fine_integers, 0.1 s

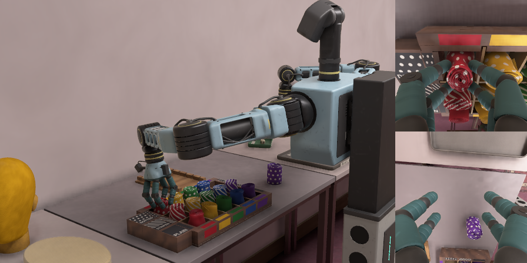R 401 -337 991, 1 0 -100, -100 -6 -1, 66, tips 19 -41 131, 19 41 131, -19 42 131, -19 -42 131. L 442 360 891, -19 1 -98, -3 -100 0, 23, tips 19 18 131, 19 -22 131, -19 -17 132, -19 17 131. Base. Camera -633 1519 1536, 60 -76 -25, -78 -62 -2
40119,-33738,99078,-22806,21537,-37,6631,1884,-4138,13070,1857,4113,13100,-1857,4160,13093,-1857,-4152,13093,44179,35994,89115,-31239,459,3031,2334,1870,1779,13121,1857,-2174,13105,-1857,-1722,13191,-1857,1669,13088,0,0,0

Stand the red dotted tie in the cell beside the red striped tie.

39996,-33361,98918,-22805,21536,-37,6657,1884,-4130,13096,1857,4210,13093,-1857,4135,13130,-1857,-4176,13129,44195,36002,89129,-31242,461,3036,818,1868,1452,13032,1857,-1618,12961,-1857,-962,12954,-1857,1176,12957,8,-7,1
